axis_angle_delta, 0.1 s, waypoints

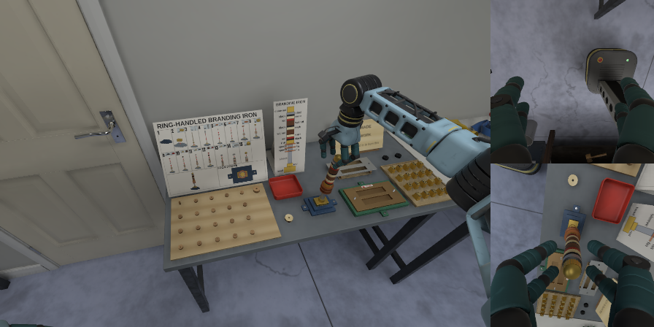R 562 -390 1048, 0 -1 -100, 97 25 0, 35, tips 19 -26 131, 19 26 131, -19 26 131, -19 -26 131. L 251 370 1009, 0 0 -100, 0 -100 0, 112, tips 19 66 131, 19 -66 131, -19 -66 131, -19 66 131. Base. Head -12 45. Camera 132 -17 1522, 69 -15 -71, -21 -98 0

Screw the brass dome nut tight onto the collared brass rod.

right position: -0.9 -0.5 -0.1; rotation: 0.00 0.02 1.00 33.5; thumb: 0.0 0.0 0.0; index: 0.0 0.0 0.0; middle: 0.0 0.1 0.0; ring: 0.0 -0.1 0.1
left position: 0.0 0.0 0.0; rotation: 0.43 -0.90 0.04 0.1
base: 0.0 0.0 0.0
head: 0.5 0.0
